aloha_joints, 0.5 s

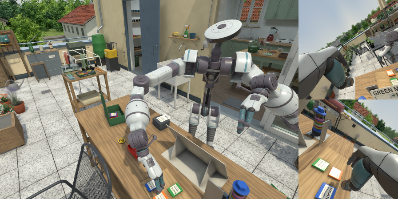R joints 88 39 -97 62 113 -44 -38, 861 -252 150, 0 1 -100, 66 75 1, 65, tips 21 15 153, 30 100 155, 5 101 154. L joints 63 37 -35 118 41 -80 32, 706 105 473, 39 -14 -91, -85 33 -41, 23, tips 21 -28 153, 23 -88 154, 9 -54 93. Torso joints 569. Base. Camera 1346 -105 934, -83 -28 -49, -31 95 -2
[1.107, 0.653, -0.609, 2.064, 0.719, -1.390, 0.553, 0.19, 0.021, -0.028, 0.153, 0.023, -0.088, 0.154, 0.009, -0.054, 0.093, 1.543, 0.685, -1.700, 1.074, 1.976, -0.762, -0.659, 0.55, 0.021, 0.015, 0.153, 0.030, 0.100, 0.155, 0.005, 0.101, 0.154, 0.569, 0.000, 0.000, 0.000]

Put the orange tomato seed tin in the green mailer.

[1.104, 0.654, -0.607, 2.061, 0.722, -1.385, 0.551, 0.19, 0.021, -0.028, 0.153, 0.022, -0.089, 0.154, 0.009, -0.054, 0.094, 1.525, 0.619, -1.676, 0.990, 1.980, -0.773, -0.688, 0.55, 0.022, 0.015, 0.153, 0.030, 0.100, 0.155, 0.005, 0.101, 0.154, 0.569, 0.000, 0.000, 0.000]
